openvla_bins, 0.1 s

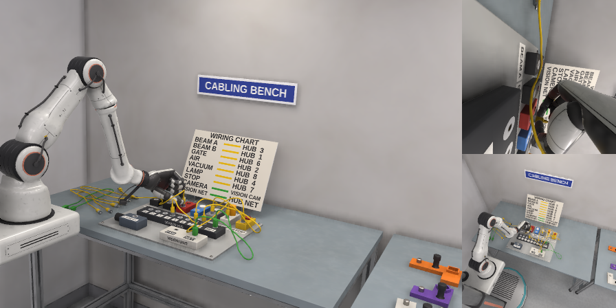R -188 197 1856, 83 56 0, 17 -27 95, 0, tips 21 50 154, 26 79 157, 10 64 90, -15 60 81, -31 59 73. Base. Camera 671, 6 -97 -22

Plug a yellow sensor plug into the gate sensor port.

128 128 128 128 128 128 17 127 122 130 127 134 129 128 127 130 127 129 133 127 129 130 128 128 128
